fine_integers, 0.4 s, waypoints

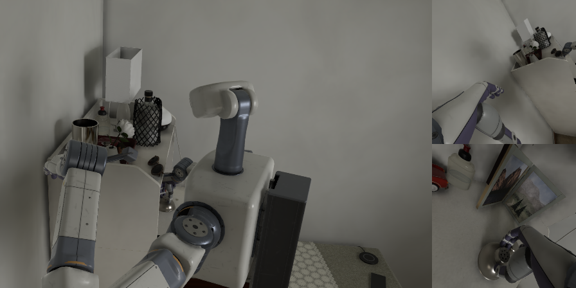R 458 -663 50, 0 0 -100, 79 -61 0, 38, tips 15 21 124, 23 74 125, 6 73 126, -10 40 66, -21 39 60. L 360 198 533, 20 -25 -95, -73 60 -32, 96, tips 15 12 123, 21 -106 124, 4 -106 125, -13 -107 122, -28 -104 102. Base. Camera -154 961 1039, 23 -90 -37, -95 -28 11
45807,-66301,4980,28186,13871,-67,3802,1488,2052,12434,2335,7385,12531,593,7323,12567,-1002,4018,6621,-2143,3898,5956,35975,19839,53281,-12771,27396,-4896,9600,1505,1198,12309,2109,-10567,12423,399,-10622,12529,-1253,-10686,12156,-2815,-10439,10221,0,0,0

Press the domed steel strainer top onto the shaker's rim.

45798,-66295,4976,28189,13872,-70,2896,1495,2668,12438,2336,6532,12534,596,7332,12557,-1009,4026,6569,-2069,3903,5960,35972,19841,53283,-12771,27395,-4897,9600,1505,1198,12309,2110,-10567,12423,399,-10622,12529,-1253,-10686,12156,-2815,-10439,10221,5,2,0
